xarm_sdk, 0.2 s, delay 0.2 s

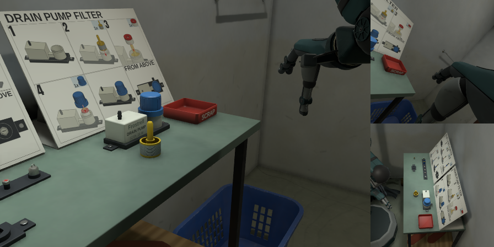R 310 -138 957, 41 -23 -88, 72 -51 47, 96, tips 15 -12 123, 21 106 124, 4 106 125. Base. Camera -41 487 1122, 68 -65 -33, -68 -73 2
arm.set_servo_cartesian([309.9, -137.8, 957.4, 151.9, -2.6, 56.4])
arm.set_gripper_position(850)
arm.move_thumb(15.0, -12.0, 123.1)
arm.move_index(21.2, 105.6, 124.3)
arm.move_middle(4.0, 106.3, 125.3)
base.move(0.0, 0.0, 0.0)

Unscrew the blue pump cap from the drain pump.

arm.set_servo_cartesian([323.8, -131.3, 958.6, 155.4, -8.1, 55.0])
arm.move_thumb(15.0, -6.0, 124.1)
arm.move_index(21.2, 102.6, 125.3)
arm.move_middle(4.0, 104.3, 125.3)
base.move(0.1, 0.0, 0.0)
